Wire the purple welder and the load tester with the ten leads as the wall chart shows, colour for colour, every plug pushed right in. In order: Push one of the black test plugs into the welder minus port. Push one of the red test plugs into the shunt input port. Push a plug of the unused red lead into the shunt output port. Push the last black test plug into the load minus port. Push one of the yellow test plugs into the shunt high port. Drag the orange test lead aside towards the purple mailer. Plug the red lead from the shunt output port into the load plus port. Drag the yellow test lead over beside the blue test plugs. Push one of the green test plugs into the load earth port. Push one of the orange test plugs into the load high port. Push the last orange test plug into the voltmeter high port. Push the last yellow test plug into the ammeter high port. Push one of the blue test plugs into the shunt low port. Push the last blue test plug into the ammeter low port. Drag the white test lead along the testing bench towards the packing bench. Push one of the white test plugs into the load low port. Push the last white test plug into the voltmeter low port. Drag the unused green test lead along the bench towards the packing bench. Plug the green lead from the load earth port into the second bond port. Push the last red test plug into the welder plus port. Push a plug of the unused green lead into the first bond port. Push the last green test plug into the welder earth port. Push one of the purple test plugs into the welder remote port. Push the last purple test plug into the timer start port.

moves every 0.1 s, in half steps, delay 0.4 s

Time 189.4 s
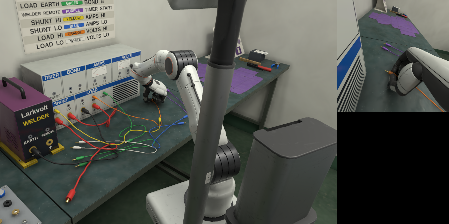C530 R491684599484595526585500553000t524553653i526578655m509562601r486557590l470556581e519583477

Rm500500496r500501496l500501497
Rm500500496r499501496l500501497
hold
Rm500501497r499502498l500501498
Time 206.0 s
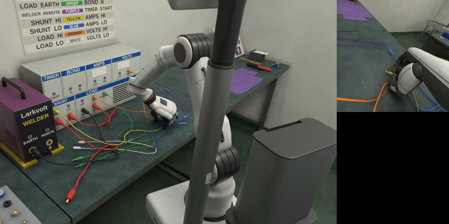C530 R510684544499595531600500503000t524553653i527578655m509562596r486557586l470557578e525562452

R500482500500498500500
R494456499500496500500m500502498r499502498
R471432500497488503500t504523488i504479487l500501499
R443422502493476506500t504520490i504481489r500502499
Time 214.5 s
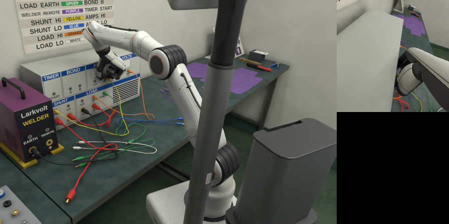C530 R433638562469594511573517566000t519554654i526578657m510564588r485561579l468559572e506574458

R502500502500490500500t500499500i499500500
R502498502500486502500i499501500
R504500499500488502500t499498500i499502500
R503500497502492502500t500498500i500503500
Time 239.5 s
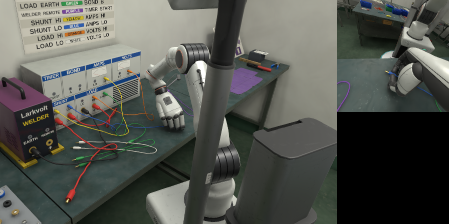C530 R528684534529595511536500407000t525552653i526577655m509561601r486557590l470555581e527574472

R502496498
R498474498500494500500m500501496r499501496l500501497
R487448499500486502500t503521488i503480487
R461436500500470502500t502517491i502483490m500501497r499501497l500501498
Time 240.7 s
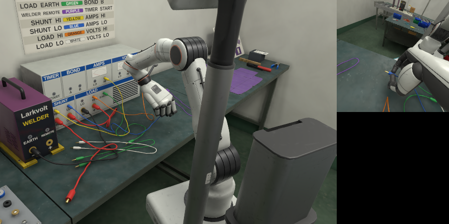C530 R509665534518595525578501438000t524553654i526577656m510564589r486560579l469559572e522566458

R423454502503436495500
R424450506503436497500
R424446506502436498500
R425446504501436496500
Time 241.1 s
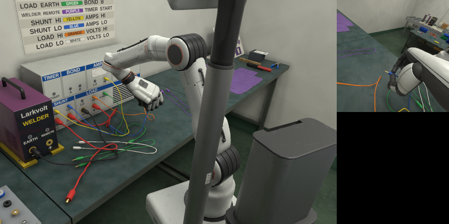C530 R489656532508594533598498482000t524553654i526577656m510564589r485561579l469559572e520562447

R423446502503436493500
R422448498505436493500
R426454498507440492500
R432472498507450494500
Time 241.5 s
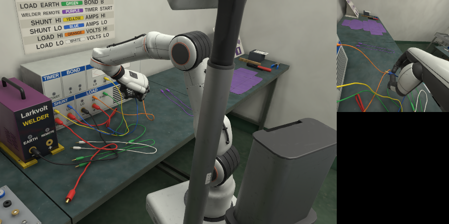C530 R472646534495594534595494530000t524553654i526577656m510564589r485561579l469559572e522558438

R441492500507460494500
R460514505503476497500
R477524509502490502500
R491518508
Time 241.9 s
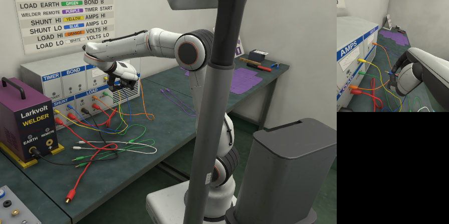C530 R454636533487594532571486569000t524553654i526577656m510564589r485561579l469559572e525555432

R500506502500500502500
hold
Rt504519490i504482489m500500499
Rt503515492i503486491m500501497r500502498l500501498
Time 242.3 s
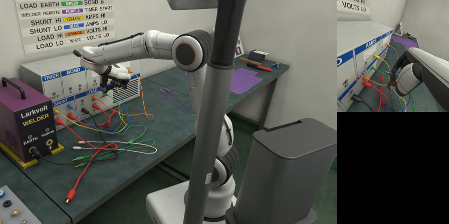C530 R445639534485593532559483579000t524553654i526577656m510564589r485561579l469559572e524556432

Rt503511495i502490494
Rt503510495i502491495m500500499r500501499l500501499
Rm500499501l501500501
hold
Rt502510495m500500502r500499501l501499501
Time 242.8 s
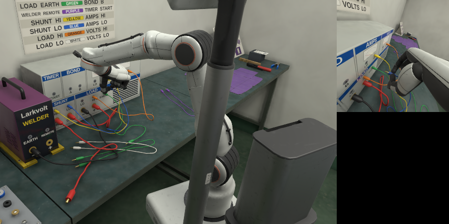C530 R445639535484593532559483579000t525553654i526577656m510565588r485561579l469560572e523556433

hold
hold
R504496501
hold
hold
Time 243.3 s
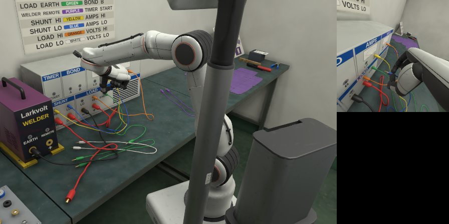C530 R445639535484593532559483579000t525552654i527577656m510564588r486562578l468560571e523556433

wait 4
R490498510
R474500522500502498500
R464502530
R460500533498502498500t502511495i502489494l501500501
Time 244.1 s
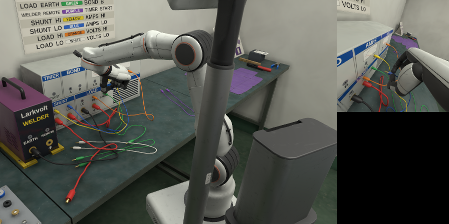C530 R445639535484593532559483579000t525552654i527577656m510565589r486561579l468559571e523556433

R464498532t502514493i502487492
R469498527t503516492i503485491
R478498519500500500500t503519490i503483489
R488498511t503521488i503480487
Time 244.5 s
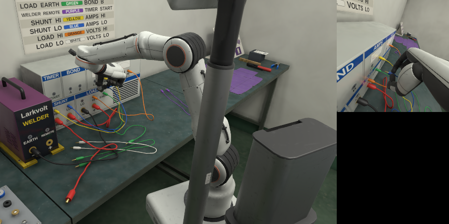C530 R439639540486594531560483578000t525552654i527577656m510565589r486561579l468559571e518559436

Rt503521488
R500496500t504516491i500484490m500500499r499501499l500501499
Rt504512494i501489494m500500498r499501498l500501498
Rt503510495i502491495l500500499
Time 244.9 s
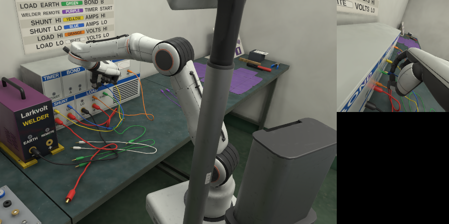C530 R433639545487594530561483578000t525553654i531577656m510565589r486561579l469559572e510564442

Rm499500500r500500499
Rr500500501l501499501
hold
R500498500
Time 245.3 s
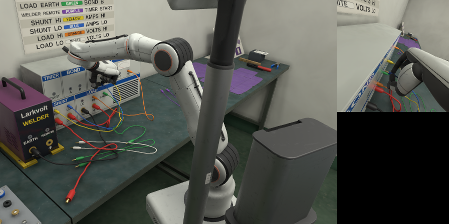C530 R432639546487594530560483578000t526552654i527577656m510565587r485562578l468560571e509565442

R495498503
R493498504
R493498504
R495498505
R495498505m501499501l501500501
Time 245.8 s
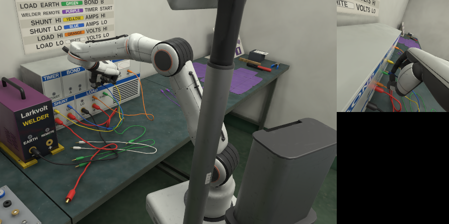C530 R432639546487594531560483578000t526552654i527577656m509565588r485562579l468559571e509565442

R495498505
hold
hold
R502498500t502511494i501489494
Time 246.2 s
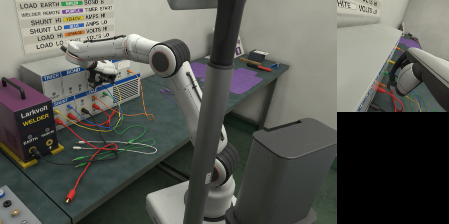C530 R430639547487594530560483578000t526552654i527577656m509565588r485562579l468559571e507566443

Rt502510495i501491495
hold
R500498502
R499498504502500502500
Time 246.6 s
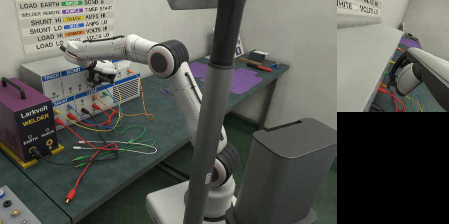C530 R429639548487594530560483578000t526552654i527577656m510564589r485562579l468559572e507567444

R497498505503498503500t503513494i502488494
R495498505505498505500t503515492i502486492
R495498505505502505500t504518491i503484491
R493498506503506505500t504520490i504482489
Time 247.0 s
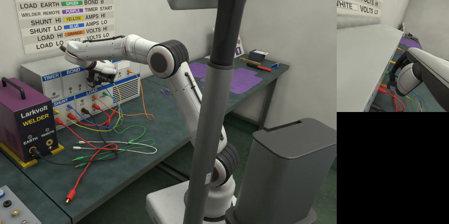C530 R429639548487594531560483578000t525552654i527577656m510564589r485562579l468559572e506567444

R491498508503508503500t505522488i504480487
R491498508502506502500t506523487i505479486
R491500508500506500500
R491500508500508500500
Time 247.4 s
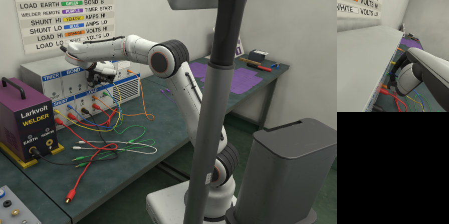C530 R428639549484593533561483577000t525552654i526577656m510564589r485562579l468559572e507567444

R490500510500508502500
R490500510502508502500
R490500510t505523488i505478486
hold
